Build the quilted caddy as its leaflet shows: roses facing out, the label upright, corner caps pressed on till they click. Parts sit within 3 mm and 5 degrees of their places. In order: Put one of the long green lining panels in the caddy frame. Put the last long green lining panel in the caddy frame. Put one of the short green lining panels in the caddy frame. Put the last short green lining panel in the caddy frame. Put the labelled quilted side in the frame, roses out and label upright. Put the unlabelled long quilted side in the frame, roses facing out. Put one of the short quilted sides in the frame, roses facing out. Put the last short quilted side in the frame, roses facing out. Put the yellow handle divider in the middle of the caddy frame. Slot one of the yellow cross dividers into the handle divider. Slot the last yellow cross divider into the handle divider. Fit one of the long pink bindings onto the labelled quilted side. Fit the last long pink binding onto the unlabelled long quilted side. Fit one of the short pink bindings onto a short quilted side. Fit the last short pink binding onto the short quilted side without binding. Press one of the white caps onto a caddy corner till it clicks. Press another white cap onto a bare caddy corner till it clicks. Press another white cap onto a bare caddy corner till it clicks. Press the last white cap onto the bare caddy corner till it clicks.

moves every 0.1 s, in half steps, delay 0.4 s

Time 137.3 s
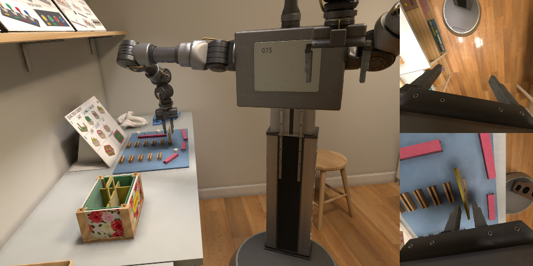C521 R451631600500600500600500505026e426525558 L581542426500600500591500459110e644463413

R500500500500500500474
hold
hold
hold
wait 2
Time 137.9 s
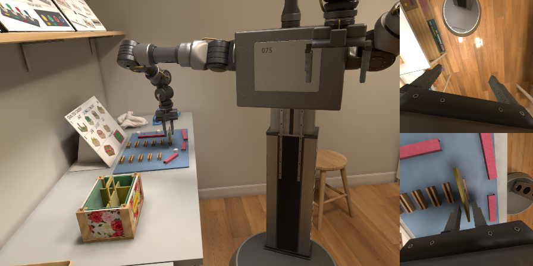C521 R451632600500600500600500505026e426525558 L582542426500600500591500459110e644463413

R500496500
R500478500
R501458498
R500444485500498500500
R497444466
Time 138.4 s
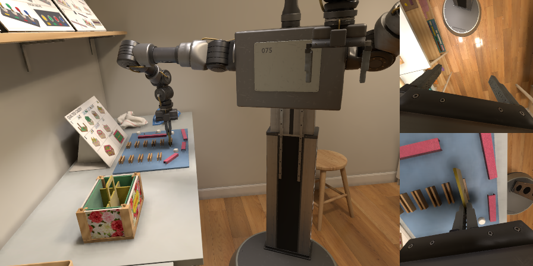C521 R451632600500600500600500505004e426525558 L582542426500600500591500459110e644463413

R490452432500492500500
R487462404500486500500
R484470386500476500500
R485474380498470501500
